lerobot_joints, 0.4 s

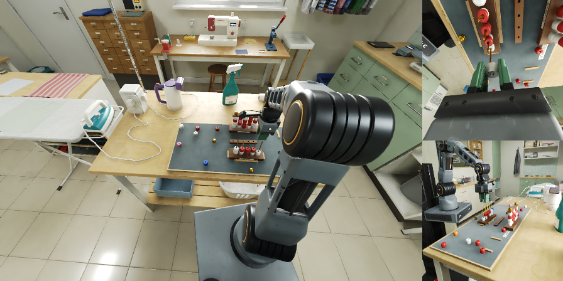R joints 21 9 115 1 56 -99, 418 -137 171, 0 1 -100, 98 -22 0, 23. Torso joints 510. Base. Camera 15 154 672, 63 -10 -77, -16 -99 0
{"j1.pos": 21.2, "j2.pos": 8.8, "j3.pos": 115.2, "j4.pos": 0.5, "j5.pos": 55.9, "j6.pos": -98.6, "grip.pos": 24, "t1.pos": 509.6, "forward.pos": 0.0, "left.pos": 0.0, "turn_left.pos": 0.0}

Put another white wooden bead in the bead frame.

{"j1.pos": 23.1, "j2.pos": 8.2, "j3.pos": 116.6, "j4.pos": 0.2, "j5.pos": 55.2, "j6.pos": -100.4, "grip.pos": 0, "t1.pos": 509.6, "forward.pos": 0.1, "left.pos": 0.0, "turn_left.pos": 0.0}
